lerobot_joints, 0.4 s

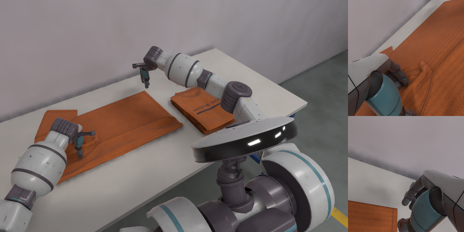R joints 123 20 -78 54 54 -71 48, 1065 -139 889, 0 1 -100, 98 -21 0, 32, tips 21 32 153, 30 84 155, 6 84 155. L joints 102 62 -64 106 62 -66 32, 796 311 826, -1 0 -100, -98 21 1, 64, tips 21 -16 153, 30 -100 155, 5 -101 155. Torso joints 279. Base. Camera -146 378 1792, 65 -38 -66, -48 -88 4
{"right_j1.pos": 122.6, "right_j2.pos": 20.4, "right_j3.pos": -78.0, "right_j4.pos": 54.4, "right_j5.pos": 54.2, "right_j6.pos": -70.8, "right_j7.pos": 48.4, "right_grip.pos": 27, "right_thumb_x.pos": 21.0, "right_thumb_y.pos": 32.1, "right_thumb_z.pos": 153.2, "right_index_x.pos": 30.1, "right_index_y.pos": 84.2, "right_index_z.pos": 154.7, "right_middle_x.pos": 5.9, "right_middle_y.pos": 84.4, "right_middle_z.pos": 154.6, "left_j1.pos": 101.8, "left_j2.pos": 62.0, "left_j3.pos": -63.5, "left_j4.pos": 106.5, "left_j5.pos": 62.1, "left_j6.pos": -65.6, "left_j7.pos": 32.1, "left_grip.pos": 54, "left_thumb_x.pos": 21.0, "left_thumb_y.pos": -15.6, "left_thumb_z.pos": 153.2, "left_index_x.pos": 30.0, "left_index_y.pos": -100.4, "left_index_z.pos": 154.6, "left_middle_x.pos": 5.5, "left_middle_y.pos": -100.6, "left_middle_z.pos": 154.9, "t1.pos": 279.1, "forward.pos": 0.0, "left.pos": 0.0, "turn_left.pos": 0.0}

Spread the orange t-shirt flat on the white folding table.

{"right_j1.pos": 122.6, "right_j2.pos": 20.4, "right_j3.pos": -78.0, "right_j4.pos": 54.3, "right_j5.pos": 54.3, "right_j6.pos": -70.7, "right_j7.pos": 48.4, "right_grip.pos": 27, "right_thumb_x.pos": 21.3, "right_thumb_y.pos": 32.6, "right_thumb_z.pos": 153.3, "right_index_x.pos": 30.0, "right_index_y.pos": 84.2, "right_index_z.pos": 154.7, "right_middle_x.pos": 5.9, "right_middle_y.pos": 84.4, "right_middle_z.pos": 154.6, "left_j1.pos": 101.6, "left_j2.pos": 62.0, "left_j3.pos": -63.6, "left_j4.pos": 106.4, "left_j5.pos": 62.0, "left_j6.pos": -65.4, "left_j7.pos": 32.1, "left_grip.pos": 54, "left_thumb_x.pos": 21.5, "left_thumb_y.pos": -14.4, "left_thumb_z.pos": 153.2, "left_index_x.pos": 30.0, "left_index_y.pos": -101.2, "left_index_z.pos": 154.6, "left_middle_x.pos": 6.5, "left_middle_y.pos": -101.0, "left_middle_z.pos": 154.4, "t1.pos": 279.1, "forward.pos": -0.1, "left.pos": 0.0, "turn_left.pos": 0.0}
